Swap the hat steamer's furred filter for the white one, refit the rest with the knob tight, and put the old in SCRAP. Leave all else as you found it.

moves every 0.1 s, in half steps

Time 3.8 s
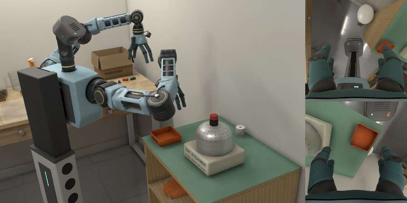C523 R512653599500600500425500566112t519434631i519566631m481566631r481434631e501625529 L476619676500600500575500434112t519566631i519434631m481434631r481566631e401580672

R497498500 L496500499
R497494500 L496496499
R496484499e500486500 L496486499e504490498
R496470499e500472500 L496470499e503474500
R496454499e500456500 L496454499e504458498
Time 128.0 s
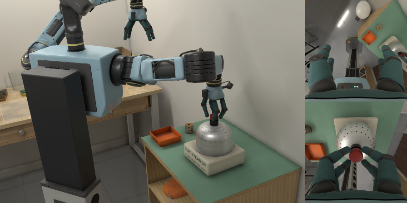C523 R555651555500600500554500416025t518479631i519521631m481521631r481479631e532575484 L479582639500600500591500459112t519566631i519434631m481434631r481566631e408544614

R498498499498360499500
R496498499498360499500e503508502
R496498499498360499500
R496498499500360500500
R497498498499360502500
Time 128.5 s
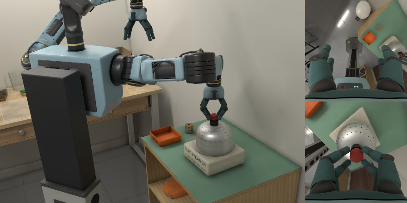C523 R555651555501600500600499498025t518479631i519521631m481521631r481479631e532576484 L479582639500600500591500459112t519566631i519434631m481434631r481566631e408544614

R498498499499360502500
R498498499500360500500e502508501
R497500500500366500500
R496500499500402500500
hold
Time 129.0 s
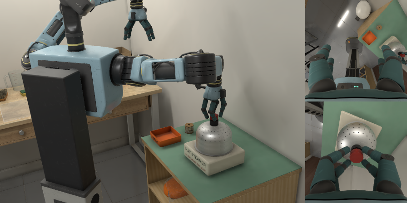C523 R555651555500600500566500575025t518479631i519521631m481521631r481479631e532577484 L479582639500600500591500459112t519566631i519434631m481434631r481566631e408544614

R497498498
hold
hold
hold
R497498500500502500500t500510500i500490500m500489500r500510500
R497498500500504500500t500503499i500496499m500496499r500504499
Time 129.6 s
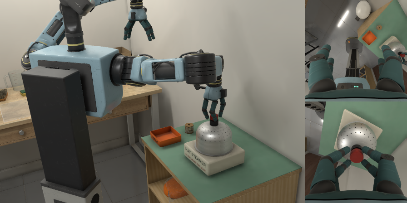C523 R555651555500600500562500578022t518481631i519519631m481519631r481481631e532577484 L479582639500600500591500459112t519566631i519434631m481434631r481566631e408544614

R497498500500508500500t500504500i500497500m500497500r500503500
R498498499500512500500t500505500i500496500m500501500
R497498498500520500500t500504500i500497500r500499500
R497498498501532498500t500502500i500496500
R498498499501564498500t500502499i500497499m500495499r500504499
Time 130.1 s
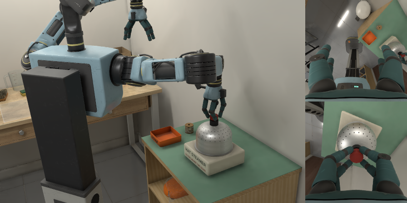C523 R555651555500600500570500571012t518487631i519515631m481518631r481483631e532577484 L479582639500600500591500459112t519566631i519434631m481434631r481566631e408544614

R498498499501596498500t500505498i500492497m500490497r500509498
R498498499500620500500t500508497i500490496m500486495r500513496e503502502
R497498498500632500500t500508496i500489495m500486494r500513495
R497498498500636500500t500508496i500488494m500486494r500513494
R497498498501636498500i500488494m500486494r500514494
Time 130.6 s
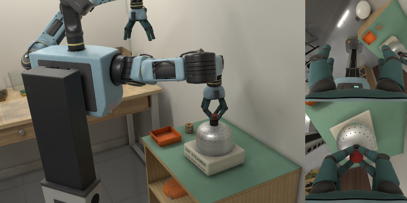C523 R555651555500600500600500501006t519490630i519512630m481514630r481487630e532576485 L479582639500600500591500459112t519566631i519434631m481434631r481566631e408544614

R497498498501636498500
R495498496501638498500i500489495e500502500
R495498496501638498500
R495498496502638501500
R495498496502636501500
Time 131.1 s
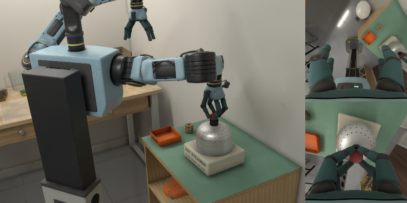C523 R555651555500600500558499418005t519490629i519511629m481514630r481487630e532576485 L479582639500600500591500459112t519566631i519434631m481434631r481566631e408544614

R495498496501636498500
R494498498501636498500e502502501
R494498498501638498500
R494498498500638500500
R494498498500636500500
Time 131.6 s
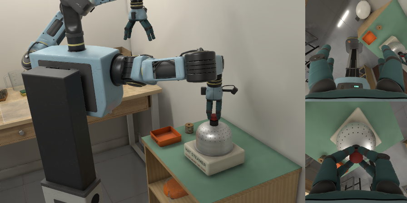C523 R555651555500600500466500406005t519489630i519511629m481514630r481487630e532575485 L479582639500600500591500459112t519566631i519434631m481434631r481566631e408544614

R494498498500636500500
R494498498501634498500e502502501
R494498498501618498500
R496498499500598500500
R496498499500582500500
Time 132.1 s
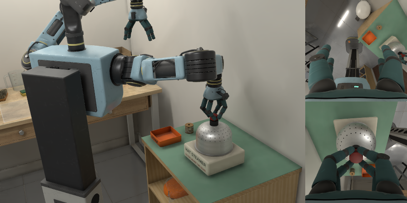C523 R555651555501600500406500465004t519489630i519510629m481514630r481487630e532575485 L479582639500600500591500459112t519566631i519434631m481434631r481566631e408544614

R496496499500574500500
R496496499500572500500
R496498499500570500500
R496498499500558500500
R496496499500544500500
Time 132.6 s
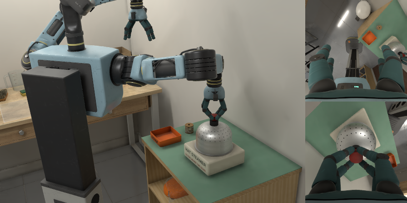C523 R555651555500600500401500513003t519489629i519509629m481514630r481488630e532574485 L479582639500600500591500459112t519566631i519434631m481434631r481566631e408544614

R496498499500498500500
hold
hold
hold
hold
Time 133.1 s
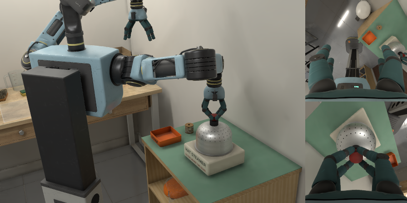C523 R555651555500600500401500511003t519490629i519509629m481514630r481487630e532574485 L479582639500600500591500459112t519566631i519434631m481434631r481566631e408544614

Rt499507498i500490496m500486495
R496500499t499502499i500496498m500492497r500508497
R496498499t499487502i500512502m500508501r500491501
R496494499t499473502i500527503m500523502r500476502
R497476500t500471501i500531502m500527501r500473501
R497458500500498500500t500480500i500524500r500477500
R495444506500488500500t500492499i500512499m500511499r500489499
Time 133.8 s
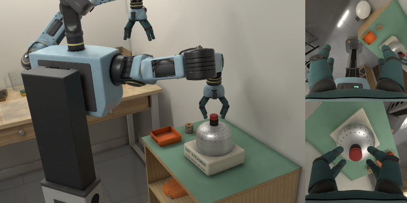C523 R555648555500600500401500511059t519461631i519536631m481537632r481463632e532574485 L479582639500600500591500459112t519566631i519434631m481434631r481566631e408544614

R491442519500476500500t500498500
R484460543500464500500i500501500m500501500
R480482562500458500500
R474508576500454500500
R474524580500454500500
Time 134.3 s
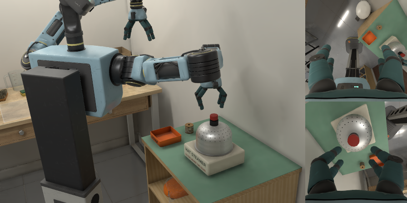C523 R552642564500600499401500488065t519459631i519541631m481541631r481459631e536577490 L479582639500600500591500459112t519566631i519434631m481434631r481566631e408544614

R472536579500452500500
R473542577501452498500
R473546574501452498500
R474550573503452500500
R475552571503450500500
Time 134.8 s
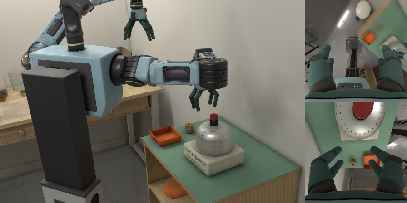C523 R548650580500600499410500456065t519459631i519541631m481541631r481459631e545588504 L479582639500600500591500459112t519566631i519434631m481434631r481566631e408544614

R474554570500450500500
R474554570501452498500
R475556568501452498500
R476556567501452498500
R476558567501452498500e501546570
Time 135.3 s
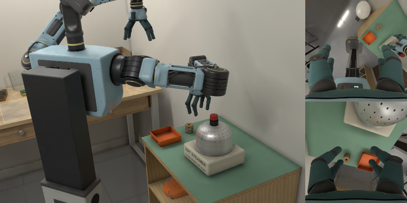C523 R543662594500600499431500428065t519459631i519541631m481541631r481459631e548600518 L479582639500600500591500459112t519566631i519434631m481434631r481566631e408543614

R476558567501452498500
R477560565501452498500
R477560565500450500500
R478560563500450500500
R478560563503450500500
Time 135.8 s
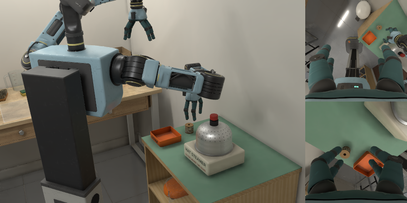C523 R539674608500600499460499409065t519459631i519541631m481541631r481459631e546609533 L479582639500600500591500459112t519566631i519434631m481434631r481566631e408543614

R478562563503452500500
R478562561503452500500
R480560557501454498500
R484552545501462498500
R489542532501472498500
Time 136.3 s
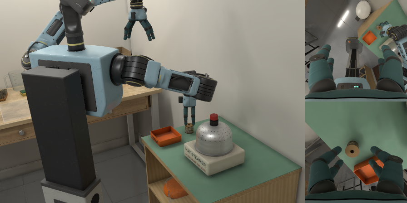C523 R535687620500600499491499400065t519459631i519541631m481541631r481459631e541616546 L479582639500600500591500459112t519566631i519434631m481434631r481566631e408543614

R493526517501482498500
hold
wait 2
R498498499
hold
hold
